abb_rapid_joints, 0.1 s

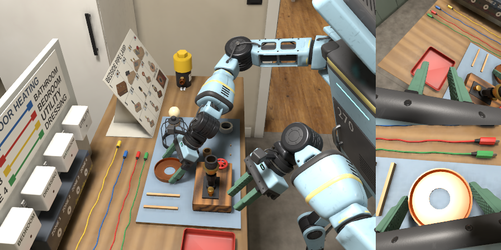R joints 104 31 -109 89 44 -52 -103, 645 -156 29, 63 5 -77, 8 -100 0, 107. L joints 108 44 -80 129 -130 96 84, 506 177 239, 70 7 -71, 9 -100 0, 35. Torso joints 463. Base. Camera 680 700 927, -10 -76 -64, -99 16 -4
T_ROB_R: MoveAbsJ [103.9,30.7,-108.6,88.6,43.9,-51.6,-103.3], vmax, fine, tool0;
T_ROB_R: g_MoveTo 107.1;
T_ROB_L: MoveAbsJ [108.1,44.2,-79.6,128.6,-129.9,95.9,84.1], vmax, fine, tool0;
T_ROB_L: g_MoveTo 35.0;
Set_torso [462.9];
Set_base [0.0,0.0,0.0];

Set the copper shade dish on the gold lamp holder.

T_ROB_R: MoveAbsJ [105.7,31.5,-108.1,90.3,45.7,-52.5,-104.7], vmax, fine, tool0;
T_ROB_R: g_MoveTo 95.5;
T_ROB_L: MoveAbsJ [108.1,44.2,-79.5,128.7,-129.9,95.9,84.1], vmax, fine, tool0;
Set_base [0.0,0.1,0.0];
